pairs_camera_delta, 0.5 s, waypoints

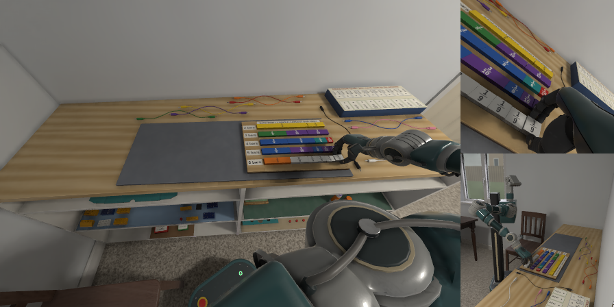R 413 12 634, 0 57 82, -3 -82 57, 24, tips 14 27 124, 24 66 126, 6 67 125, -10 42 56, -22 42 51. Base. Head -32 52. Camera 547, 0 -61 -79

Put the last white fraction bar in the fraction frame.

position x=+0 y=-11 z=-14 rotation rx=-0.1 ry=-0.1 rz=+0.1 grip=+8 thumb thumb_x=+1 thumb_y=-4 thumb_z=+0 index index_x=+0 index_y=+3 index_z=-1 middle middle_x=+0 middle_y=+3 middle_z=+0 ring ring_x=+0 ring_y=-2 ring_z=+3 little little_x=+0 little_y=-1 little_z=+1 | base forward=+0 left=+0 turn_left=+0.0
